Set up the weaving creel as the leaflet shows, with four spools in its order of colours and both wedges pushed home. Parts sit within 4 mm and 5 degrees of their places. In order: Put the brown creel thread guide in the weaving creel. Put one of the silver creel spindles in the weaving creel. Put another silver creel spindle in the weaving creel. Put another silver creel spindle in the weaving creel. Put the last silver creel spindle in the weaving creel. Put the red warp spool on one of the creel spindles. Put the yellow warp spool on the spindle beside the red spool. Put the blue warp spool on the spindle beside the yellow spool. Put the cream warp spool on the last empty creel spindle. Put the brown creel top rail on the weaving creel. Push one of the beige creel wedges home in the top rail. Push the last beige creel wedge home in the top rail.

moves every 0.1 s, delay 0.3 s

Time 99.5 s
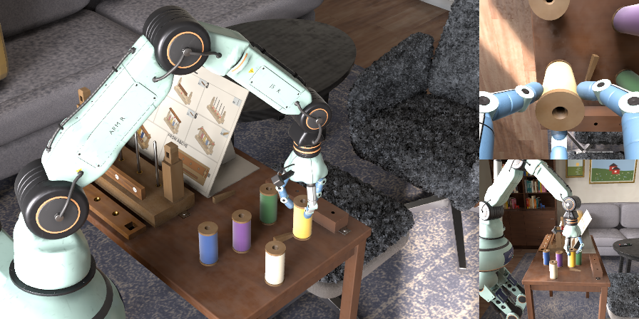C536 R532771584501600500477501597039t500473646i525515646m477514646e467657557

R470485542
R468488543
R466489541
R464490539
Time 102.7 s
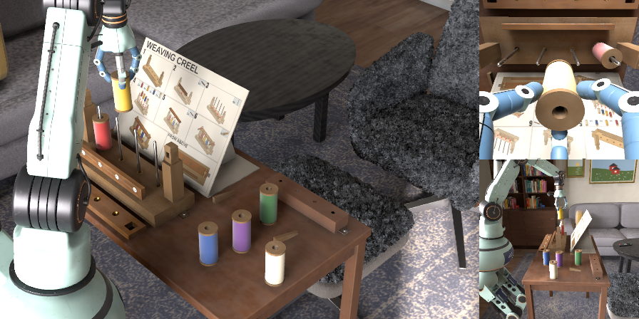C536 R422736663500600501477499597039t500473646i525514646m477514646e420647580

R493518507
R497518502
R499515500
R500511500
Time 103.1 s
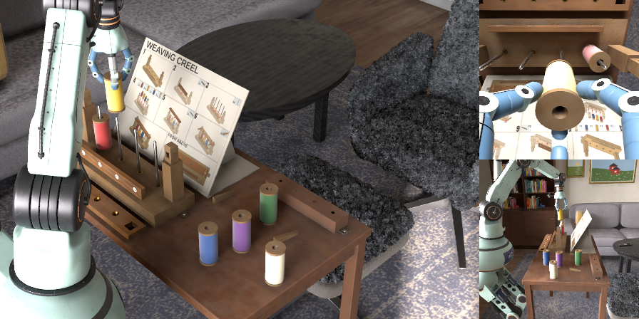C536 R416740668500600500477500597039t500473646i525514646m477514646e418650585

R501509500
R501511500
R500514500t501515494m514490493
R500518501
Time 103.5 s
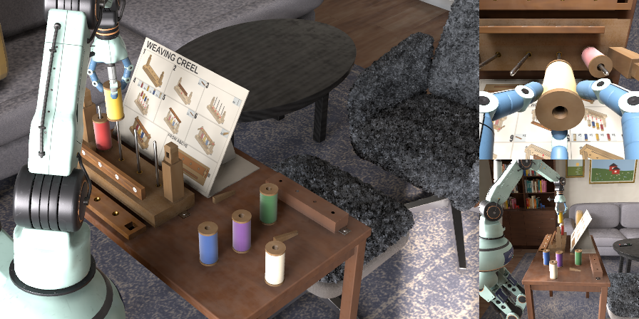C536 R416747669500600500477499597039t500473646i525514646m477514646e418652588

R501521503
R501526502
R500530501
R500534500
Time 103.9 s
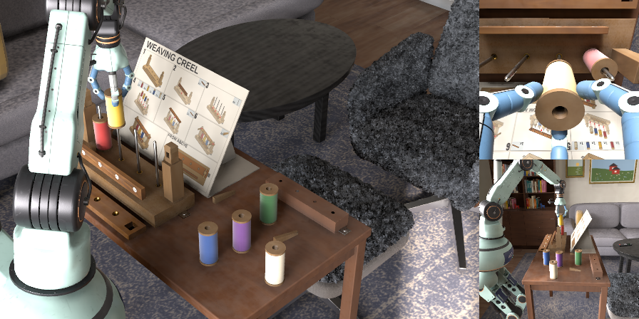C536 R416753669499600501477499597039t500473646i525514646m477513646e418654590

R500536500
R500534500
R500528500
R500521500
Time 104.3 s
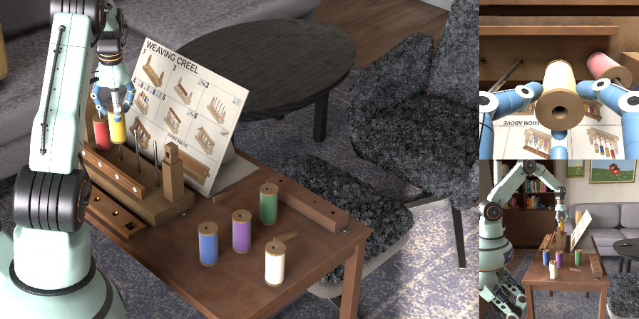C536 R416766670499600500477500597039t500473646i525514646m477513646e418659595

R500515500
R500507500
hold
Rt501515494i481487490
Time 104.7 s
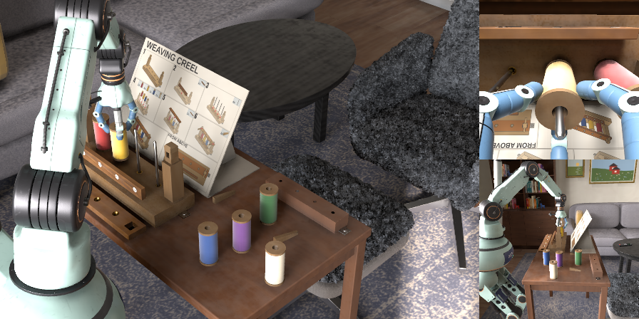C536 R416779670499600500477500597039t500473646i525514646m477513646e419664600

R500501500
hold
Rt500508497i490493496m507495497
Rt500501500i500500501m501500500
Rt500498500i502501500m498501500
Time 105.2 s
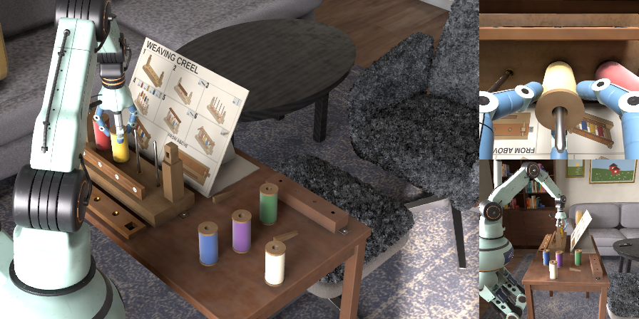C536 R416781670499600501477499597039t500473646i525514646m477513646e419665601

Rt500496500i504502500m497502500
Rt500491500i507503500m493504500
Ri507504500m492504500
Ri503502500m495503500
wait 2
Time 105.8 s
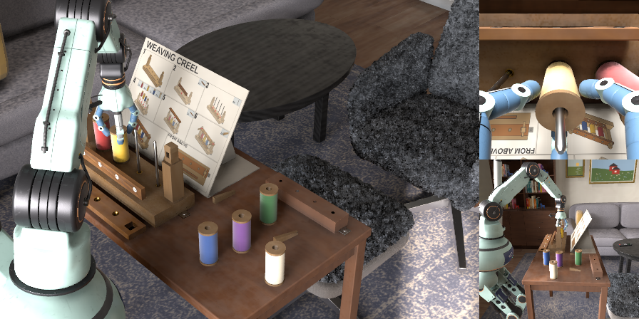C536 R416781670499600501477499597048t500468646i529517646m473516646e419665601

hold
R500496500
R500488500
R499477500
R499466500
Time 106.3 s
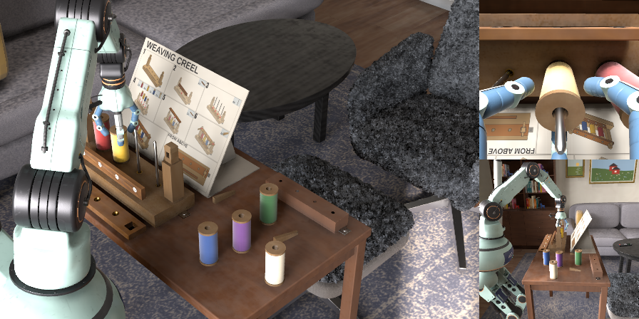C536 R416781670499600501477499597058t500463647i532519646m468518646e419665601

R500460496
R499456489499499500500
R497465476499498500500
R496484460500498500500
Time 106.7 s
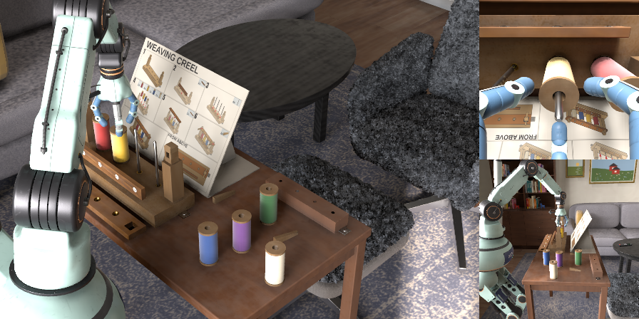C536 R416771670499600501477499597058t500463647i532519646m468519646e419661597

R496498449500498500500
R496504445499498500500
R499506446499498500500
R505507446499498500500
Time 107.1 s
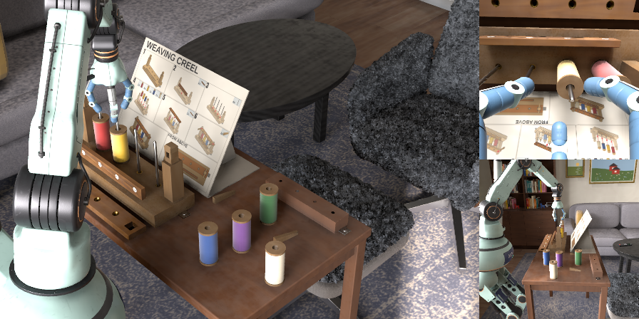C536 R415758660499600501475499597058t500463647i532519646m468519646e418650585

R515507449499498500500
R523507453499498500500
R531507458499497499500
R538507462
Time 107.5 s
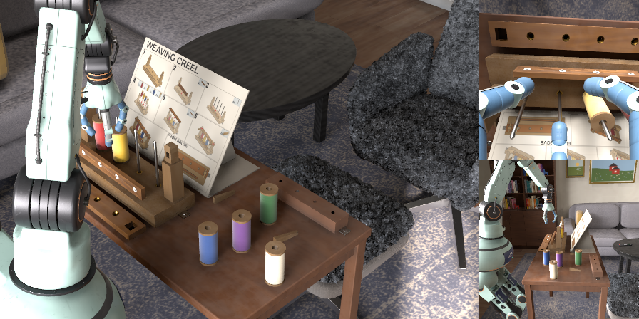C536 R415760635500600501472499596058t500463647i532519646m468519646e419640569

R541507466499498500500
R543507468499498500500
R543507470500498499500
R545507469500498499500
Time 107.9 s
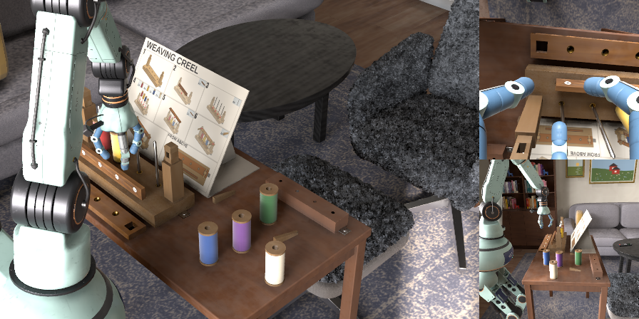C536 R428763617500600501468499595058t500463647i532519646m468519646e422636558

R545507469499498499500
R544507469499498499500
R545507469
R546507469500498498500
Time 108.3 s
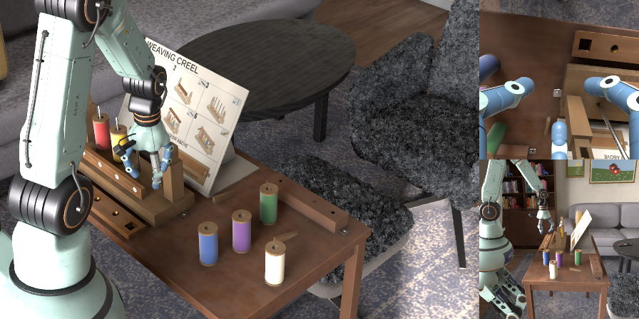C536 R448767602499600501465499594058t500463647i532519646m468519646e426636553

R542510472
R536515476499498499500
R525518484
R512518493
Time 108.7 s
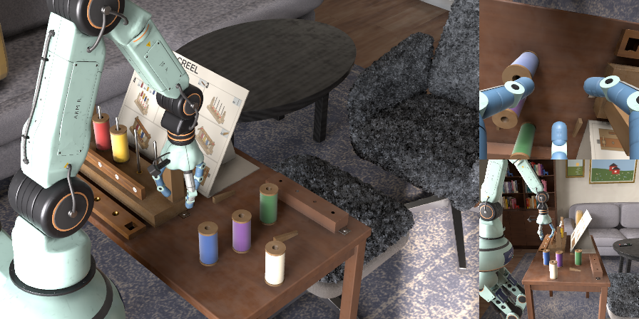C536 R467770589499600501462499593058t500463647i532519646m468519646e432637551

R503513499
hold
hold
hold
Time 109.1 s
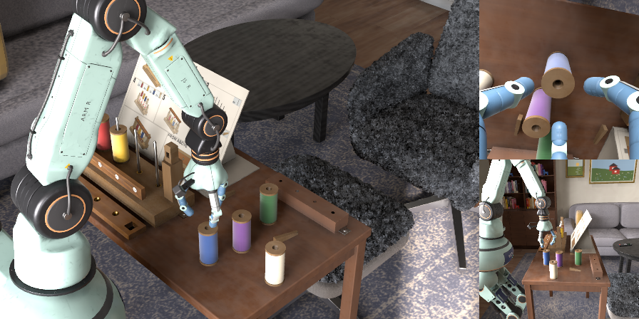C536 R478777581499600501460499592058t500463647i532519646m468519646e441640554

R501506501500499499500
R501512501
R501516500
R501518500
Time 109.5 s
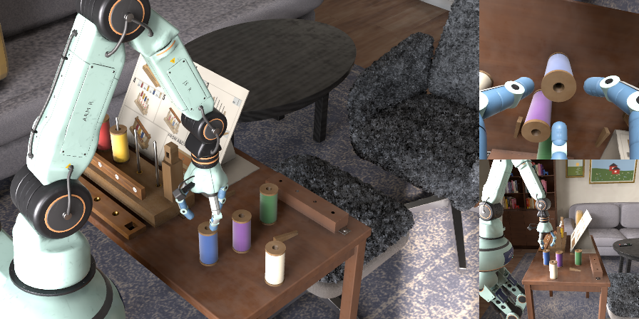C536 R478778581500600500461500592058t500463647i532519646m468519646e442641555

R500518500
R500516500
R500513500
R500509500
